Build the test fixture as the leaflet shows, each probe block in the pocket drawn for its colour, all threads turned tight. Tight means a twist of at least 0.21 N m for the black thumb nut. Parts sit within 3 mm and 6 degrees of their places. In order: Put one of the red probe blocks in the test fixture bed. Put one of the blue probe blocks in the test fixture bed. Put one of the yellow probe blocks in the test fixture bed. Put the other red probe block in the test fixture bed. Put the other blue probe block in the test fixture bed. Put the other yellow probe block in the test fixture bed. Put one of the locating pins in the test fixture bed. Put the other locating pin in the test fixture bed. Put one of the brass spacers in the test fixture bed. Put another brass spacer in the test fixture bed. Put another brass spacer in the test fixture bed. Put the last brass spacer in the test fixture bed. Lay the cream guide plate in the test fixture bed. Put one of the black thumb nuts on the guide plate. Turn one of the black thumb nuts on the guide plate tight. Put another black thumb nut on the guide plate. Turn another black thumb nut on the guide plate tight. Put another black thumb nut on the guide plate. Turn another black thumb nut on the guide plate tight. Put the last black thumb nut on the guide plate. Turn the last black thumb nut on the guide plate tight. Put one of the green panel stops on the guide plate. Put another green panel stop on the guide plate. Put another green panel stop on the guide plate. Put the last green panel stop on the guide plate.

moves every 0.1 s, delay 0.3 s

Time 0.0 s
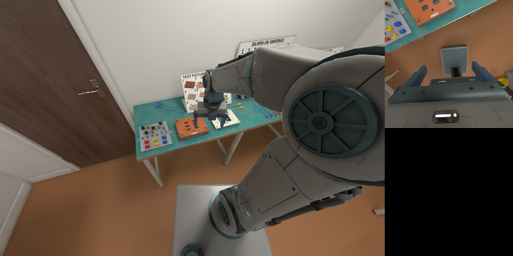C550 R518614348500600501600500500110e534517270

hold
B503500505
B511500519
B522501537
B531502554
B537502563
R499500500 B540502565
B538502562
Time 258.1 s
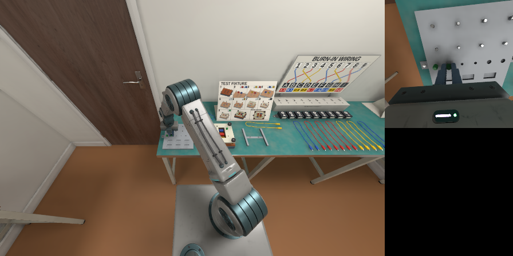C550 R463683388500600501600500499011e491561335

R549477492
R552482492
R553485492
R554488492
R555491491
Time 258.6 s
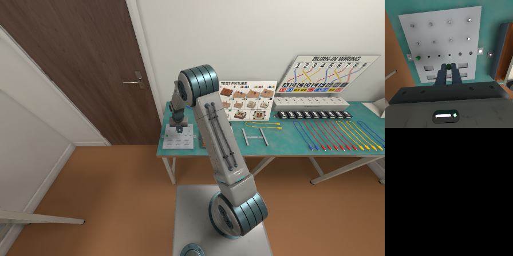C550 R483671384500600501600500499011e505547330

R555494491
R554496491
R551499492
R545503493
R531508495
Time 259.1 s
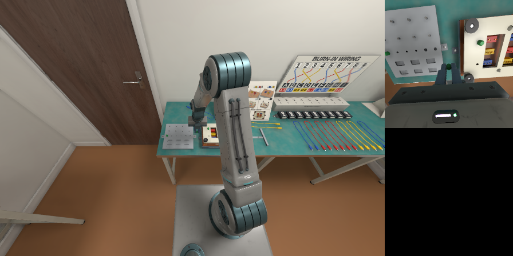C550 R512667379500600501600500499011e521538326

R518510497
R507507499
R502502500
hold
hold
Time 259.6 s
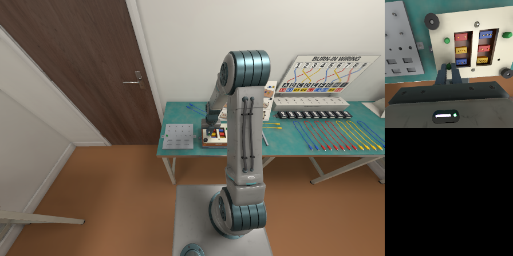C550 R527670377500600501600500499011e529539327

R500500500
R500502500
R500503500
R500504500
R500505500
R500505500
R500504500
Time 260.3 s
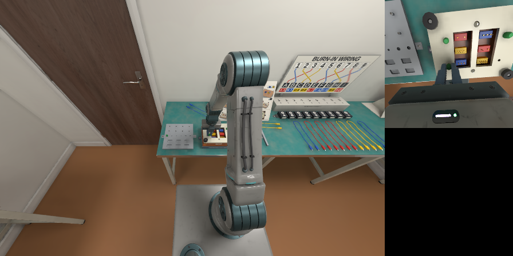C550 R527671377500600501600500499011e529539328

hold
hold
hold
R500501500500500500512
hold
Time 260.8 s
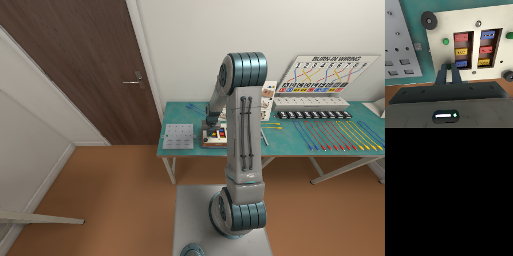C550 R527673377500600501600500499011e529540329

R500500500
hold
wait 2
R499492500
R496484500
R484478502
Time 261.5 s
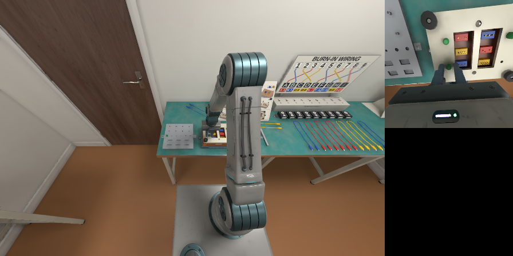C550 R527673377500600501600500499023e529540329

R469476505
R455481506
R448487507500500500503
R445494508
R445498508
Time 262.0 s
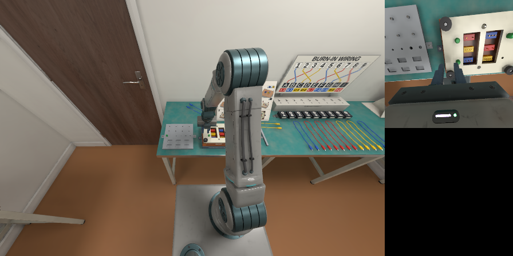C550 R515663379500600501600500499023e523536323

R445502507
R445504507
R445508508
R445511508
R447516508
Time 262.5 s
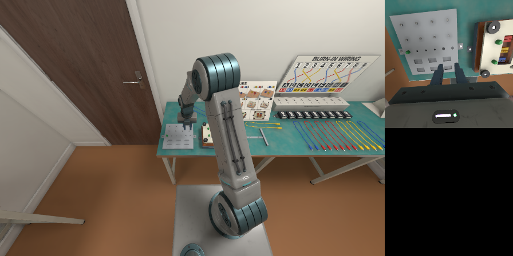C550 R486662383500600501600500499026e508541325

R450520507
R457527506
R466531505
R480527503
R492519501
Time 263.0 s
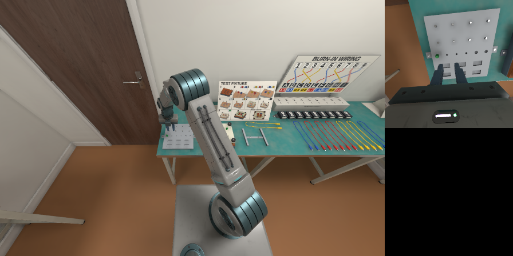C550 R458671388500600501600500499026e492555330

R499510500
hold
R500500500
hold
R500501500
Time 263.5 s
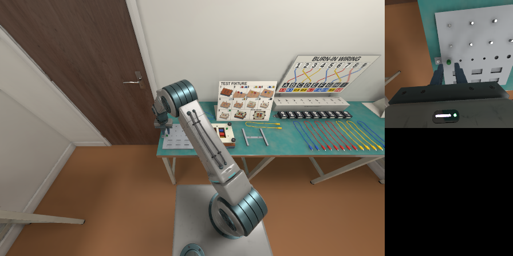C550 R453680388500600501600500499026e488562333

R500507500
R501513500
R501516500
R500514501
R500508500
R500503500
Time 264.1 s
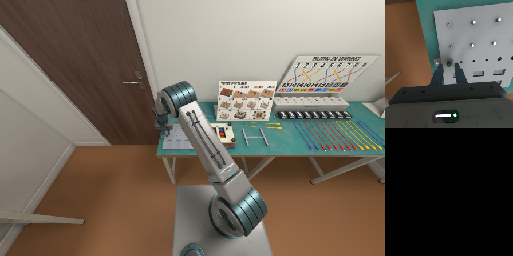C550 R453685388500600501600500499026e487565334

hold
R500500500500500500480
hold
hold
hold
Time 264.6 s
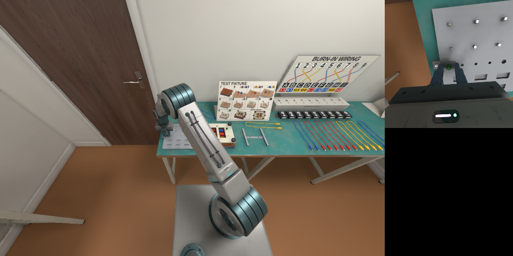C550 R453687388500600501600500499012e486566335

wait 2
R501493500
R503485499
R515478498
R528476497
R540476497
R547479496
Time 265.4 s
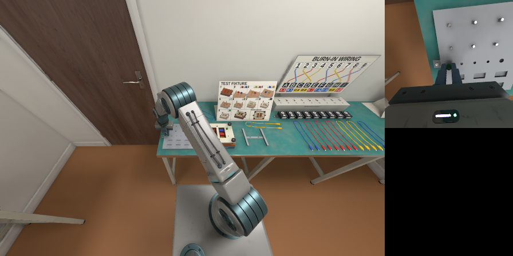C550 R454683388500600501600500499011e489562334

R550483495
R551485495
R551487495
R552489495
R552490495
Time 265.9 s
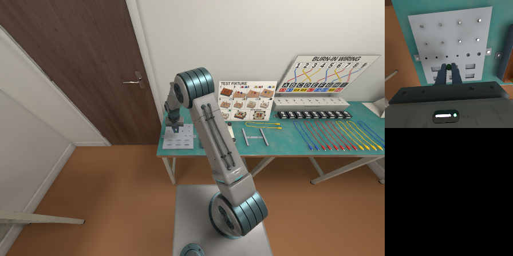C550 R477672386500600501600500499011e504548330

R552491495
R552492495
R553493495
R553494495
R553495495
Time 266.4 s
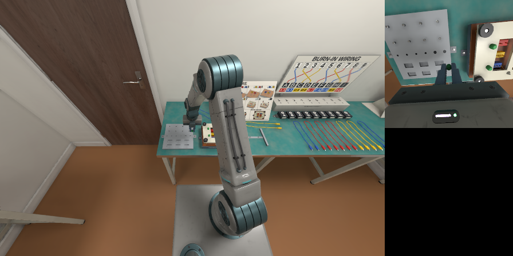C550 R504667383500600501600500499011e519540327

R552496495
R552498495
R553500494
R552503495
R548507496
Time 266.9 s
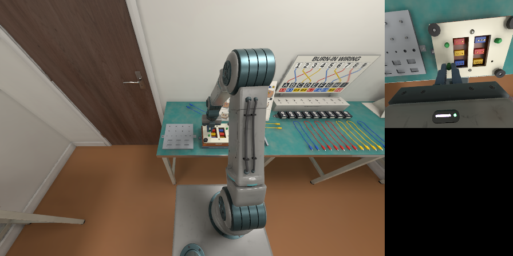C550 R535664379500600501600500499011e534536324

R541511496
R528513497
R514512499
R505507500
R501502500
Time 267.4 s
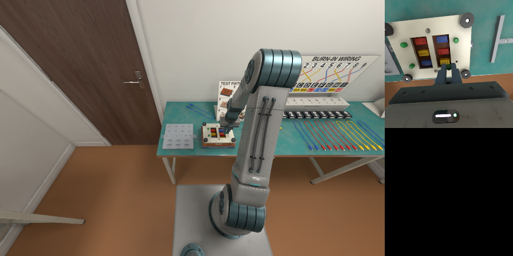C550 R557667377500600501600500499011e547538325

hold
hold
hold
R500502501
R500504501
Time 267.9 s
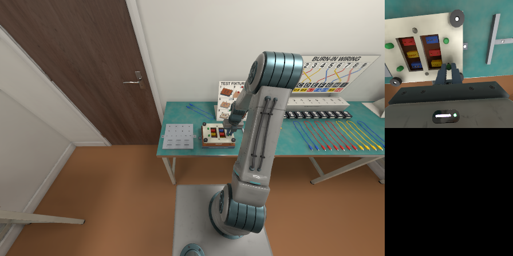C550 R560670376501600501600499499011e548539327

R499505501
R499505500
R500504500
R500504500
R500503500
hold
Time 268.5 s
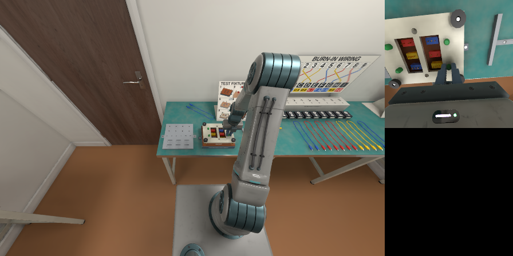C550 R559672377501600501600499499011e548541328

hold
R500501500500500500512
hold
hold
hold
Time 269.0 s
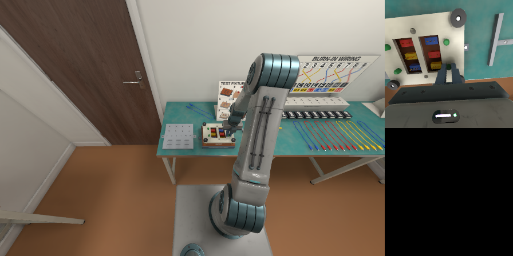C550 R559673377501600501600499499023e548541329

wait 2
R500492500
R500482499
R498468498
R495457495
R489450491
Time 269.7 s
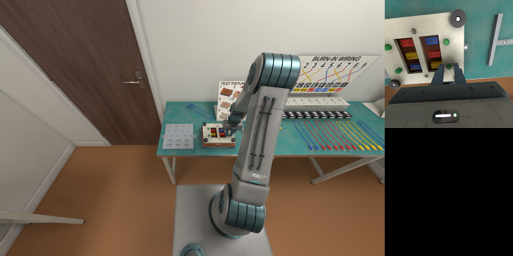C550 R559668376501600501600499499023e547539326

R483449486499500500540
R478454483499500500540
R477462482499500500540
R481474484500500501540
R486484489500500501540
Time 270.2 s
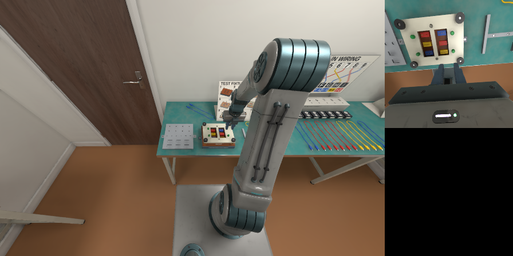C550 R552645371501600501600499499023e541526307

R493493494499500500540
R498498499499500500536
hold
hold
hold
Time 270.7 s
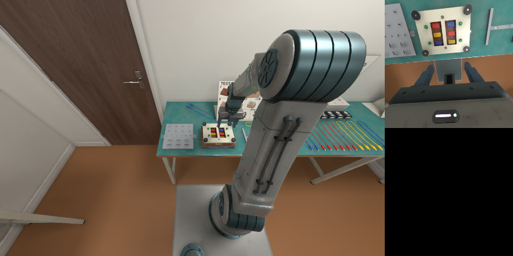C550 R546637366500600500600500499100e538522298

hold
hold
hold
hold
hold
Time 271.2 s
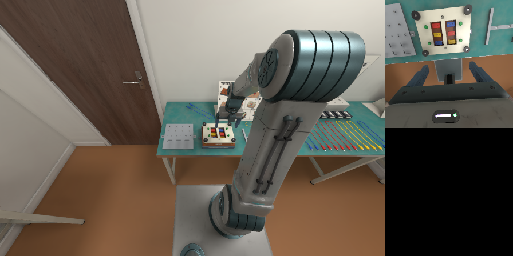C550 R546637366500600500600500499100e538522299

hold
hold
hold
hold
hold
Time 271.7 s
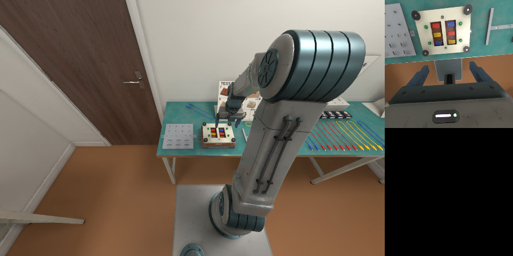C550 R546637366500600500600500499100e538522299

done
